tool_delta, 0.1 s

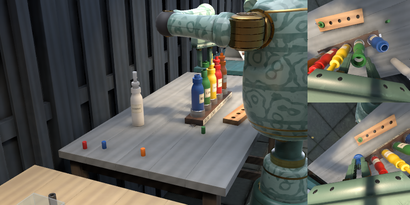R 440 320 1635, 0 100 0, -78 0 -63, 13. L 208 349 1526, 1 100 1, -86 1 -50, 41. Base. Camera 593, -2 32 95, 100 5 0

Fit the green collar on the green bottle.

R500500500500500500487 L500500502500500500490 B500500500
